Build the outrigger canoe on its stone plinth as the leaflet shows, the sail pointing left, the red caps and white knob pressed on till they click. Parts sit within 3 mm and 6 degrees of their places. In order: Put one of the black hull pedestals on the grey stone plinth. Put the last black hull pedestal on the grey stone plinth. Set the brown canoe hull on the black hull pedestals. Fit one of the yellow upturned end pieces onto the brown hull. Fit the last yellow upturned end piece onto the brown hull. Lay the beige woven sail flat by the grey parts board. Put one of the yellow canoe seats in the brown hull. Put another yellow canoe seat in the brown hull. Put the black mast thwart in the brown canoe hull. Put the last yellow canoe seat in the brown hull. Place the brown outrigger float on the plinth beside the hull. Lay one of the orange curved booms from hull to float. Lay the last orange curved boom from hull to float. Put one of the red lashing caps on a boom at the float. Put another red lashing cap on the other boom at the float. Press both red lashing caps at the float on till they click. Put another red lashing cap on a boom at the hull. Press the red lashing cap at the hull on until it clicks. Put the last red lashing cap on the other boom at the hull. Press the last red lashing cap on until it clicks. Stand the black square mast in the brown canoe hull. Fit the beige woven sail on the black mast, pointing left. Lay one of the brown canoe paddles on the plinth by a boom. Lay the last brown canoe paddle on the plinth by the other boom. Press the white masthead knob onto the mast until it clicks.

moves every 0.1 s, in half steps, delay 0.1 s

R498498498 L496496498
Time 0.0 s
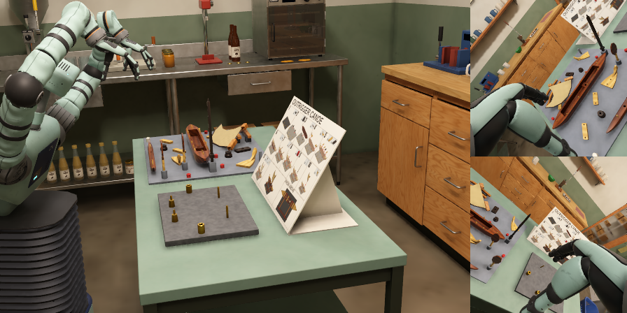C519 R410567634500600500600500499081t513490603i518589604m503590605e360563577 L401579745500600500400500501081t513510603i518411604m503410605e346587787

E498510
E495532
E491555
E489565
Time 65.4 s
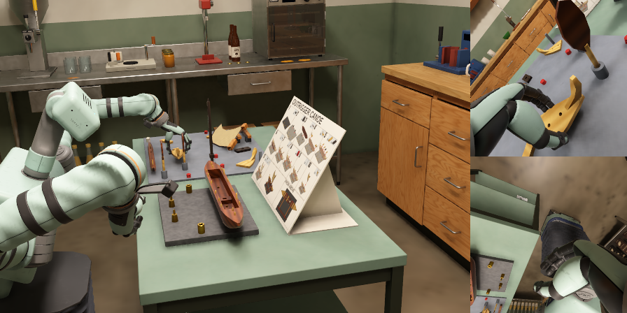C519 R451601467512520597459590486020t513523605i520555605m505556605e386597422 L439647699499600500401499485043t513489605i520435605m505431605e345605677

L491426481t500491499
L487410467500498500500i500505499
L482410449e500500500
L481420432e499502502
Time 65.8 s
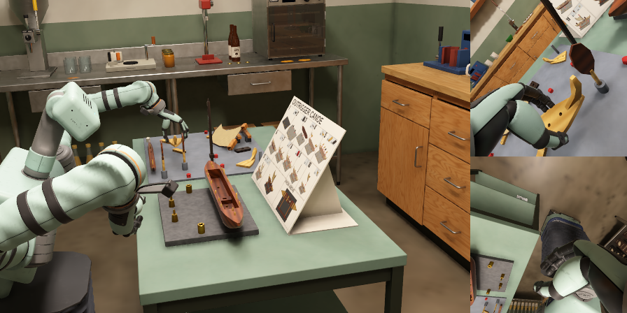C519 R451601467512520597459590486020t513523605i520555605m505556605e386597422 L437631694500600500401500484043t513489605i520435605m506431605e344605677

L480432419
L481444409
L485458402t501492499
L491466397499498502500
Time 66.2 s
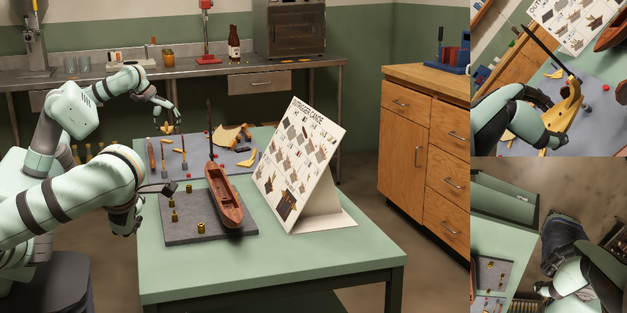C519 R451601467512520597459590486020t513523605i520555605m505556605e386596422 L434619678500600500401500484043t513489605i520435605m506431605e343604676

L496474394i499504500
L498478393
L503484392
L508488394
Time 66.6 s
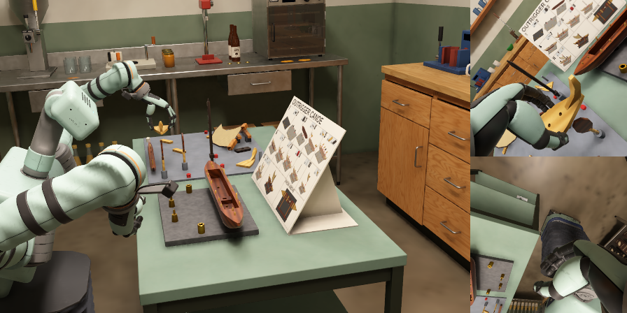C519 R451601467512520597459590486020t513523605i520555605m505556605e386596422 L433612653499600501402500482043t513489604i520435606m506431606e352601677

L513492393
L517494392498500501500
L520494396
L522496396498500499500e598470473
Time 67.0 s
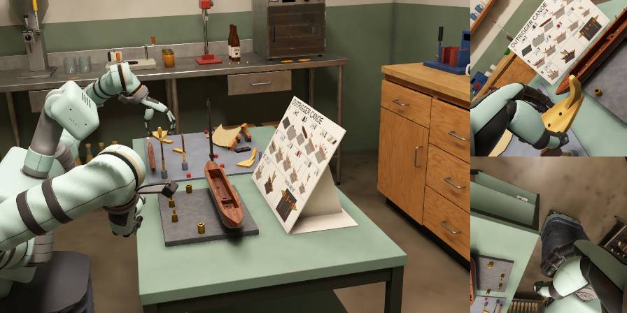C519 R451601467512520597459590486020t513523605i520555605m505556605e386596422 L436611632499600501402499482043t513489604i520435606m506431606e366598677

L524496397
L528496398498498499500
L533498401
L537498403
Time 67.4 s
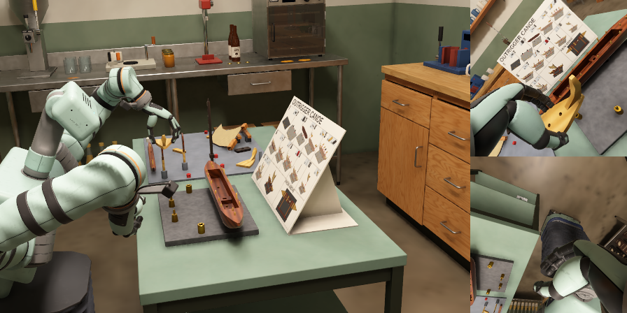C519 R451601467512520597459590486020t513523605i520555605m505556605e386597422 L444611607499600500402499481043t513489604i520435606m506431606e393588665

L539500403
L543500404
L546500407
L549500410
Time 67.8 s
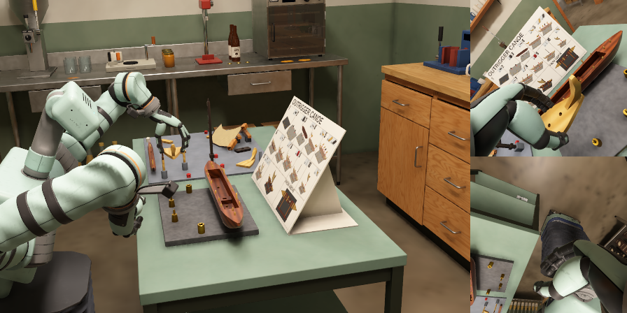C519 R451601467512520597459590486020t513523605i520555605m505556605e386597422 L452611588498600501402498481043t513489604i520435606m506431606e406583652

L553502413499498498500
L556506416e558514417
L561508420
L566510424
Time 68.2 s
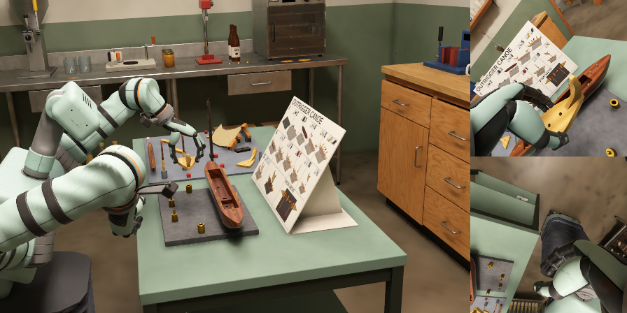C519 R451601467512520597459590486020t513523605i520555605m505556605e386597422 L464612568498600501402498480043t513489604i520435606m506431606e419582633

L572514427
L572522432496500499500
L574532440
L572542448499498498500
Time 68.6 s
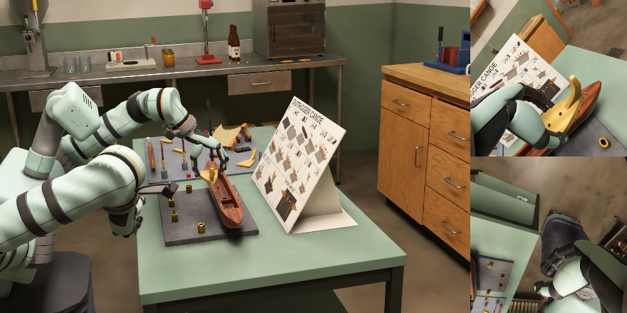C519 R451601467512520597459590486020t513523605i520555605m505556605e386597422 L480616551497600500402497480043t513489604i520435606m506431606e428587613

L554554466
L535558481
L518548495
L503532503
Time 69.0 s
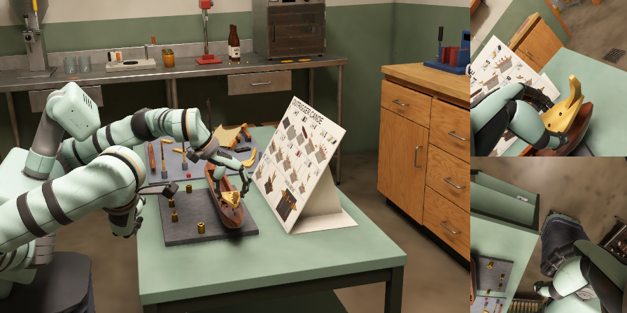C519 R451601466512520597459590486020t513523605i520555605m505556605e386597422 L492628541497600501402498479043t513489604i520435606m506431606e432596601

L497514503
L499502504
hold
hold
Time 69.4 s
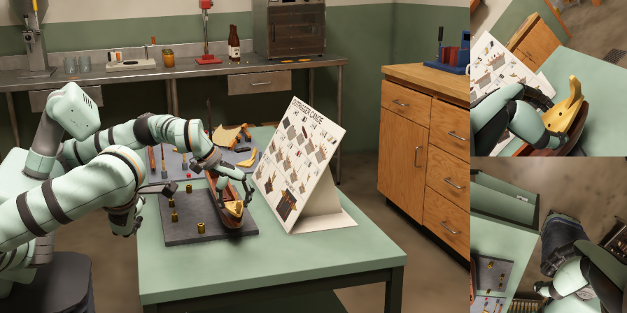C519 R451601467512520597459590486020t513523605i520555605m505556605e386597422 L493632541498600500402498479043t513489604i520435606m506431606e433599601

hold
hold
L495498503
L494498505
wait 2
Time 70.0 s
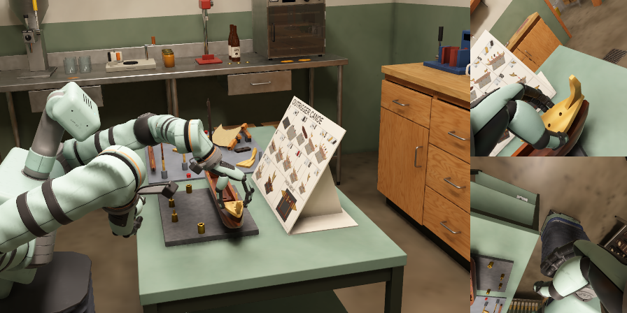C519 R451601467512520597459590486020t513523605i520555605m505556605e386597422 L493633542498600500402498479043t513489604i520435606m506431606e433599602

hold
L495498503501500498500
L494500505503502497500
L495504503
L498506501501500498500
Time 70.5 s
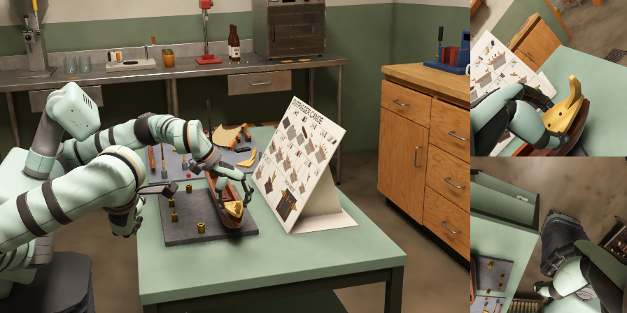C519 R451601467512520597459590486020t513523605i520555605m505556605e386597422 L493633542500600501402500479043t513489604i520435606m506431606e434599603

L498506501
L498506501
L498506501
L496504501
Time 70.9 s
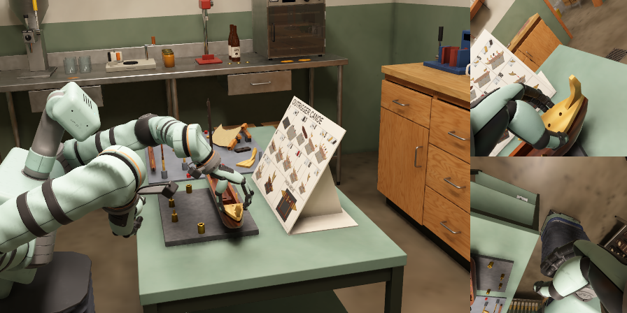C519 R451601467512520597459590486020t513523605i520555605m505556605e386597422 L493635542500600501402501479043t513489604i520435606m506431606e434600603

L495502503
L497498503
hold
hold
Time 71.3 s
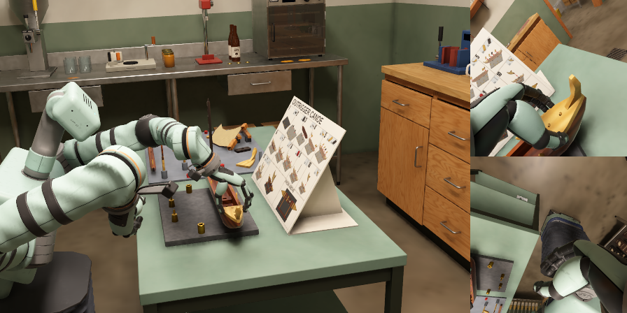C519 R451601467512520597459590486020t513523605i520555605m505556605e386597422 L493636542500600501402501479043t513489604i520435606m506431606e434601603

Lt500494499i500503499m500503499
Lt500498500i500501500m500501500
Lt500501500i500499500m500499500
Lt500501500i500498500m500498500
Lt500502500i500498500m500498500
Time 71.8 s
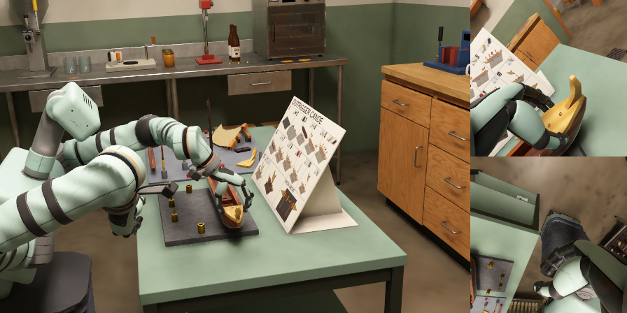C519 R451601467512520597459590486020t513523605i520555605m505556605e386597422 L493636542500600501402500479045t513490604i520434605m506431606e434601603

Lt500502500i500497500m500497500
Lt500505500i500493500m500495500
Li500493500m500496500
Lm500498500
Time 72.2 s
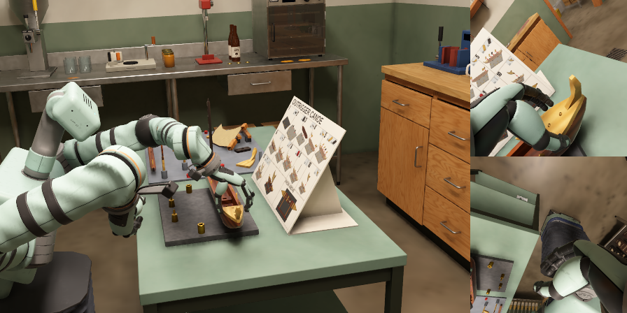C519 R451601467512520597459590486020t513523605i520555605m505556605e386597422 L493636542500600501402500479056t513494604i520427606m506426605e434601603

hold
L498494501
L498484501
L497468503500502500500t500503500i500498500m500498500
